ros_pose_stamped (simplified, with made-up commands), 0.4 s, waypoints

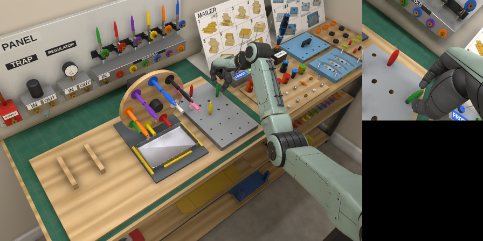R -20 -778 900, 2 -4 -100, 25 -97 4, 13, tips 19 33 149, 20 79 150, 8 52 89, -14 49 79. Base. Camera 517 27 1732, -28 -61 -74, -92 39 3
pose: {position: {x: -0.0203, y: -0.7778, z: 0.8998}, orientation: {x: 0.992, y: 0.125, z: 0.008, w: 0.020}}
gripper: {position: 0.0134}
thumb: {thumb_x: 0.0194, thumb_y: 0.0333, thumb_z: 0.1485}
index: {index_x: 0.0205, index_y: 0.0793, index_z: 0.1501}
middle: {middle_x: 0.0084, middle_y: 0.0522, middle_z: 0.0890}
ring: {ring_x: -0.0137, ring_y: 0.0486, ring_z: 0.0792}
base: {forward: 0.0000, left: 0.0000, turn_left: 0.000}

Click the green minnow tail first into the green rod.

pose: {position: {x: -0.0197, y: -0.7811, z: 0.8741}, orientation: {x: 0.992, y: 0.125, z: 0.021, w: -0.005}}
gripper: {position: 0.0034}
thumb: {thumb_x: 0.0195, thumb_y: 0.0399, thumb_z: 0.1485}
index: {index_x: 0.0216, index_y: 0.0712, index_z: 0.1502}
middle: {middle_x: 0.0083, middle_y: 0.0522, middle_z: 0.0885}
ring: {ring_x: -0.0137, ring_y: 0.0489, ring_z: 0.0786}
